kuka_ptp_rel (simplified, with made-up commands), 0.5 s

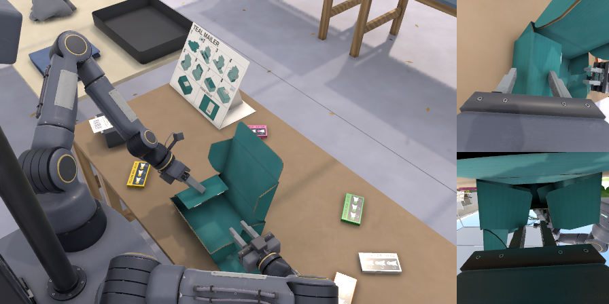R joints 45 69 19 98 45 62 20, 417 -108 85, 9 99 -6, -100 8 -4, 28. L joints 39 52 35 130 20 -20 -43, 422 101 79, 44 -49 -75, -8 -85 51, 62. Torso joints 574. Base. Camera -48 -623 1098, 45 54 -71, 77 -64 0

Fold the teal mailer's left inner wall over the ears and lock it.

R: PTP_REL {A1 -0.27, A2 -1.82, A3 0.00, A4 2.73, A5 1.03, A6 -1.37, A7 1.33}
R: GRIP(75.8)
L: PTP_REL {A1 -0.56, A2 0.01, A3 -0.52, A4 0.06, A5 -0.61, A6 -0.30, A7 0.64}
L: GRIP(62.2)
